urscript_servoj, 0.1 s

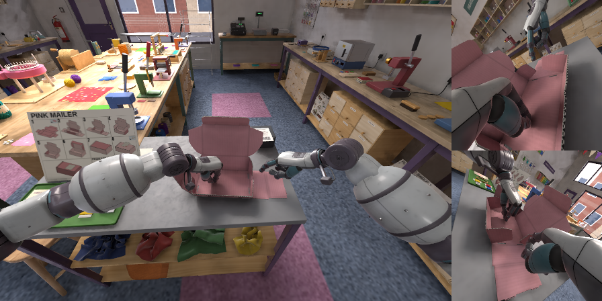R joints 42 51 -23 116 69 -64 -15, 629 -223 63, 7 11 -99, 64 76 13, 0, tips 45 96 117, 40 137 149, 8 50 80. L joints 71 47 -67 114 51 -50 11, 653 54 23, 14 -5 -99, -60 79 -12, 0, tips 18 -53 151, 25 -64 155, 9 -55 79. Torso joints 484. Base. Head 0 42. Camera 192 0 605, 75 0 -67, 0 -100 0
servoj([0.7345, 0.8903, -0.3941, 2.0290, 1.2015, -1.1156, -0.2601]) # right
rq_move(255) # right
set_thumb([0.045, 0.096, 0.117]) # right
set_index([0.040, 0.137, 0.149]) # right
set_middle([0.008, 0.050, 0.080]) # right
servoj([1.2460, 0.8235, -1.1640, 1.9980, 0.8815, -0.8766, 0.1876]) # left
rq_move(255) # left
set_thumb([0.018, -0.053, 0.151]) # left
set_index([0.025, -0.064, 0.155]) # left
set_middle([0.009, -0.055, 0.079]) # left
set_torso([0.484])
set_base([0.000, 0.000, 0.0000])
set_head([-0.0004, 0.7330])

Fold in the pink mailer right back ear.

servoj([0.7168, 0.8588, -0.3607, 1.9875, 1.2489, -1.0936, -0.1713]) # right
set_thumb([0.045, 0.095, 0.118]) # right
servoj([1.2271, 0.8136, -1.1746, 1.9640, 0.8723, -0.8435, 0.1716]) # left
rq_move(254) # left
set_thumb([0.026, -0.082, 0.138]) # left
set_index([0.032, -0.031, 0.138]) # left
set_middle([0.009, -0.056, 0.079]) # left
set_torso([0.482])
set_base([0.000, 0.000, -0.0004])
